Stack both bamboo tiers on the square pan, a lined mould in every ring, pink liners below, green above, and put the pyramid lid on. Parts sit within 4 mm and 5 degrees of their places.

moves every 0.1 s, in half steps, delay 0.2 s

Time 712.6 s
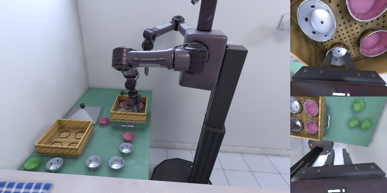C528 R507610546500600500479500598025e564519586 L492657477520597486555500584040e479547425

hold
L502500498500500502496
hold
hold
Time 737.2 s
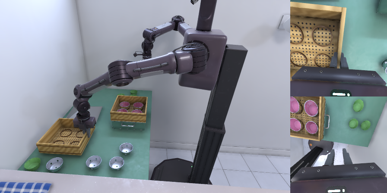C528 R506610545500600500479500598025e565519586 L423664432501600500600499495008e480552400

L549420532
L549420532
L549420534
L551422533
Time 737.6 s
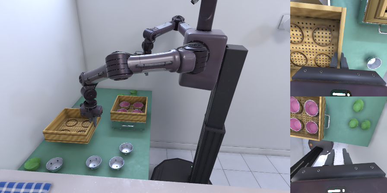C528 R507609545500600500479500598025e565519586 L432649438500600500600500495008e480545393

L556428536e504466491
L562438539e502466502
L572456546e500468510
L577476551e497478517
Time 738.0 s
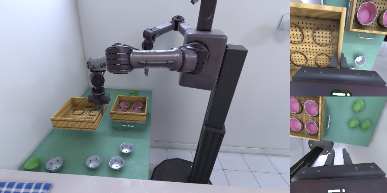C528 R506610545500600500479500598025e565519586 L443633445500600500600500495008e482537388

L579490552e494494521
L579494552e493498526
L581498552e491502536
L581496552e492492542
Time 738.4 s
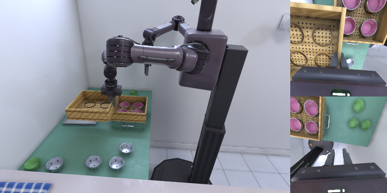C528 R507610545500600500479500598025e565519586 L459627456500600500600500495008e482532391

L581496552e493480548
L581496550e493488552
L581498550e492504556
L579498552502502502500e495508560
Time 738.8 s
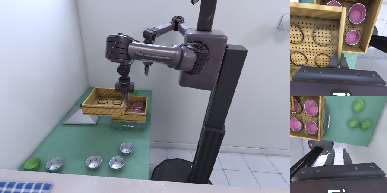C528 R506610545500600500479500598025e564519586 L476627468501600500600499495008e480530399

L579498550e498508564
L578500548e503494573
L571506544e508486574
L560512536e511496567
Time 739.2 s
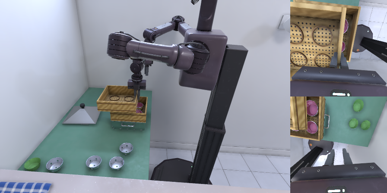C528 R506610546500600500479500598025e564519586 L496628481501600501600499495008e479531417

L541512525
L523508512
L509502502
hold
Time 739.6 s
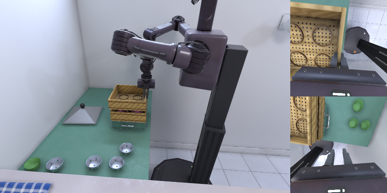C528 R507610546500600500479500598025e564519586 L507630488501600501600499495008e480531426

L502496498
hold
L502498500501500506500
L498506498
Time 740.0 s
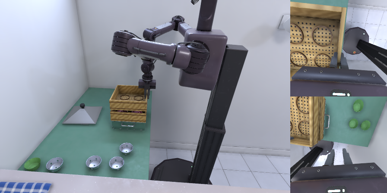C528 R506610545500600500479500598025e564519586 L508631489501600501600499495008e480531427

L497514496
L497516496
L499514496
L502508498
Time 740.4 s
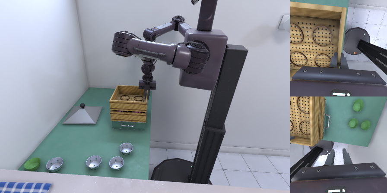C528 R507610546500600500479500598025e564519586 L508633489500600501600500494008e480533427

L504502497
L504500497501500504500
L504500497
hold
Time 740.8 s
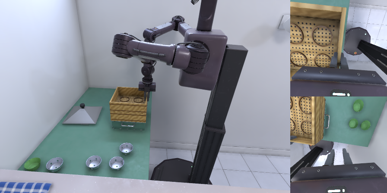C528 R507610546500600500479500598025e564519586 L508636489500600501600500495008e480534428

hold
hold
L502502498500500500524
hold
hold
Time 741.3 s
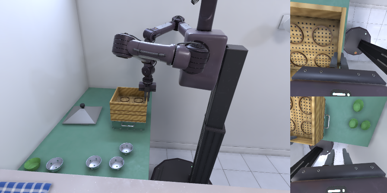C528 R507610546500600500479500598025e564519586 L508636489500600501600501495008e480534429

hold
hold
L500500498
hold
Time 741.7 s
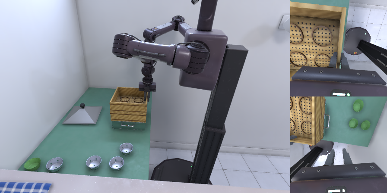C528 R507610546500600500479500598025e564519586 L508636489500600501600500495026e480535429

hold
L501498496
hold
hold
hold
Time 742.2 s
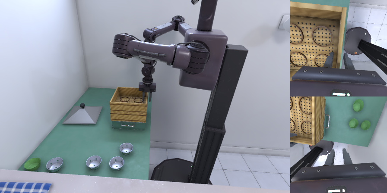C528 R507610546500600500479500598025e564519586 L508636489500600501600500495032e480535429

hold
hold
L499498496
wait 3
L501484496
L501462496
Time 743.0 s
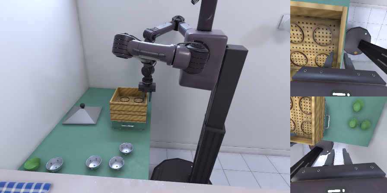C528 R507610546500600500479500598025e564519586 L507636489500600501600500495032e480534428

L500434492e503456483
L497416484500498500493e505438471
L488426459e505442448
L479452433
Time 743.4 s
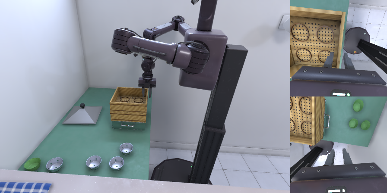C528 R507610546500600500479500598025e564519586 L507623487499600501600501495032e481525424

L469482412
L465504401
L465518399e509508397
L465524401e516514399
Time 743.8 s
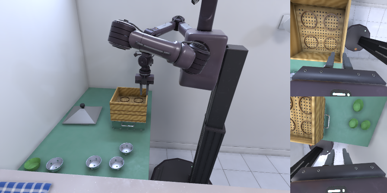C528 R507610545500600500479500598025e564519586 L501618470500600501600500495025e481521404

L469538408e519524407
L472554416e520532423
L473566424e518536436
L474572428e520542441
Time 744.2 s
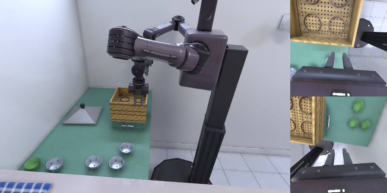C528 R507610545500600500479500598025e564519586 L493626450500600501600500495025e486526383

L474574428e525556438
L474574428e531570437
L476572427e532554445
Re496504499 L476572427e533542457
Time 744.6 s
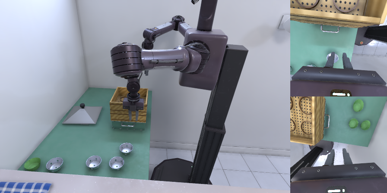C528 R506610545500600500479500598025e564519586 L488641436500600501600500495025e490534372

L475570431e532538464
Re493498497 L478566437500500500500e524530475
L483548452
L490530469
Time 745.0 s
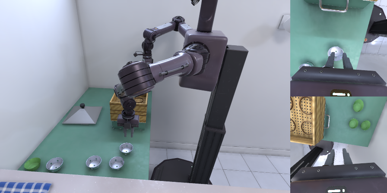C528 R507610545500600500479500598025e565520586 L483658420500600500600500495025e498545361

L497516484
hold
hold
hold
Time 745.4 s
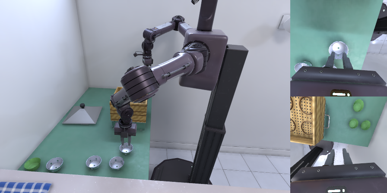C528 R506610545500600500479500598025e564519586 L480663414500600501600500495025e500547359

hold
hold
L503498504
hold
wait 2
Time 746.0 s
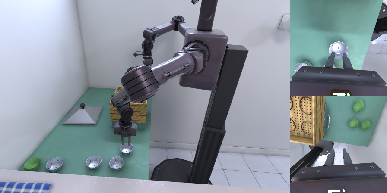C528 R506610545500600500479500598025e564519586 L480663414500600500600500495025e500547359

L502518502
L502538502
L500542500
L500536500
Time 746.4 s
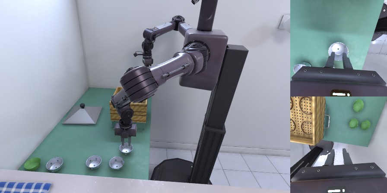C528 R507609545500600500479500598025e564519586 L480668415500600500600500495025e499549361

L502528500
L502518500500500500516
L504508499
L502502502
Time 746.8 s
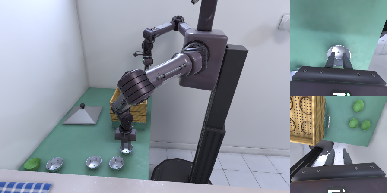C528 R506610545500600500479500598025e564519586 L480674415500600500600500495025e497552363

hold
hold
hold
hold
